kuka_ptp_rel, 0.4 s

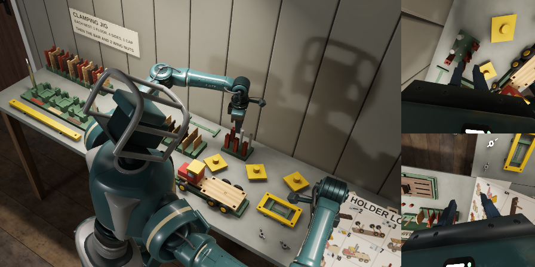R joints 118 76 -94 104 -77 110 -106, 389 -401 1043, 1 0 -100, 69 72 1, 56. L joints 103 28 -99 77 -80 87 -1, 556 149 957, 7 -2 -100, -75 -66 -4, 23. Torso joints 323. Base. Camera -234 -693 1983, 43 59 -68, 83 -55 4

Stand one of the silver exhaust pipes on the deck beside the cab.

R: PTP_REL {A1 0.03, A2 0.02, A3 0.02, A4 0.05, A5 0.02, A6 0.03, A7 0.04}
L: PTP_REL {A1 -4.41, A2 -6.58, A3 0.17, A4 -19.12, A5 0.29, A6 2.18, A7 -26.02}
